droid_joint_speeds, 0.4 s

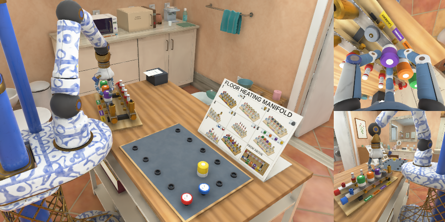R joints -48 20 -1 115 0 44 -48, 332 300 138, 0 0 -100, -9 100 0, 43, tips 0 -29 146, 26 14 147, -25 16 146. Torso joints 593. Base. Camera -97 -944 801, 47 71 -52, 84 -54 1

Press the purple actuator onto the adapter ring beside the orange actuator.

[0.00, 0.00, 0.00, 0.00, 0.00, 0.00, 0.00, 0.61, 0.000, -0.012, 0.000, 0.013, 0.009, -0.003, -0.009, 0.003, 0.000, 0.000, 0.000, 0.000, 0.000]
